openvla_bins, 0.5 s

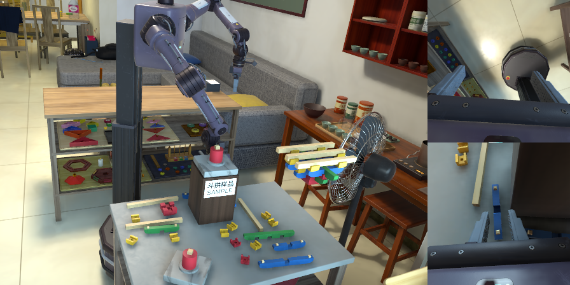R 40 172 1559, 26 93 -27, -88 11 -46, 31. L 123 -313 2106, -10 91 41, -12 40 -91, 110. Base. Camera 854, 10 -91 -41

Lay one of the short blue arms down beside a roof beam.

128 152 142 128 126 127 0 128 128 128 128 128 128 255 128 128 128
